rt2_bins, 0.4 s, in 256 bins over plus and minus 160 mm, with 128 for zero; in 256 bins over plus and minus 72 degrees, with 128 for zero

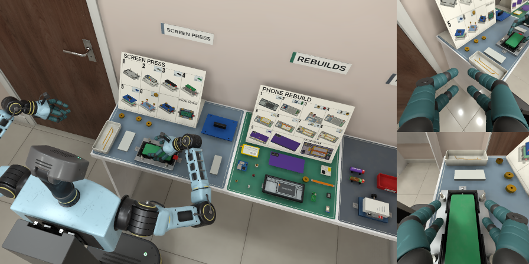R 475 -117 56, 0 77 -64, 100 0 0, 76, tips 19 -46 131, 19 46 131, -19 45 131, -19 -45 131. L 478 314 169, 54 -54 -64, -71 -71 1, 15, tips 19 16 131, 19 -16 131, -19 -16 131, -19 16 131. Base. Camera -231 -473 1399, 53 12 -84, 27 -96 3

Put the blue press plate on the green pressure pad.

0 160 115 161 103 128 127 82 128 128 128 128 128 128 128 128 128 128 128 128 128 128 128 128 128 128 220 128 128 128 128 128 128 128 128 128 128 128 128 128 128 128
